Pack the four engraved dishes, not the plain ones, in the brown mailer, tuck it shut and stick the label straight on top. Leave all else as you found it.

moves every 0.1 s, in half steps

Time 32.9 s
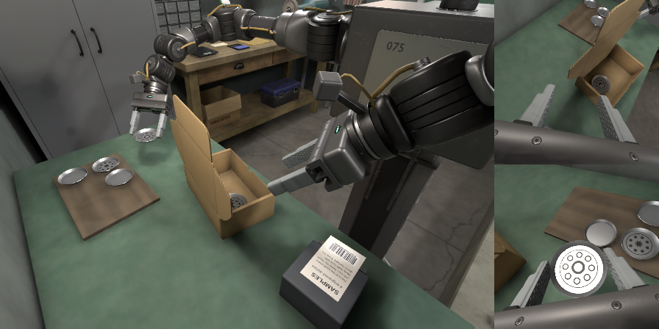C538 R426603419487567427401499516074e485541507 L512567329434569529541500591060e599535267

R621488532501474497500
R623490515499472498500
R622496491502472499500
R619498469500472500500
R612502446500472500500
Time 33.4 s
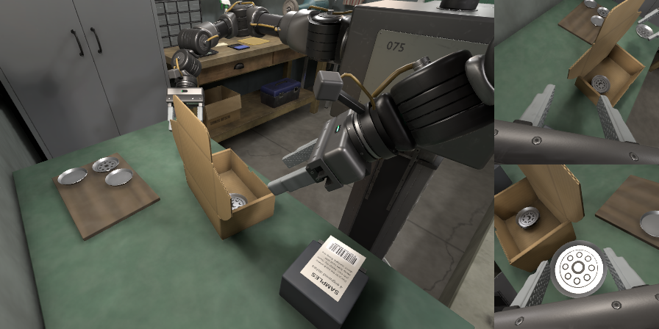C538 R456601420504567426400499493074e496540517 L512567329434569529541500591060e599535267

R602504430499472498500
R589506416499472498500
R579508407499472498500
R570508400500474500500
R564506396500474500500
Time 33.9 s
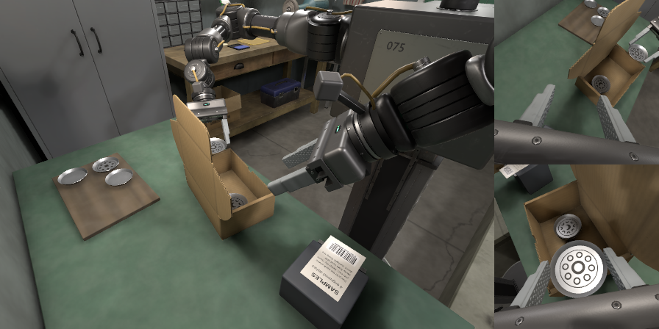C538 R477603399522567429405499470074e484541506 L512567329434570529541500591060e599535267

R559508393500474500500
R554508393500476500500e425506389 Le501500502
R547508391500478500500e428504379
R541506398500478500500
R528504432
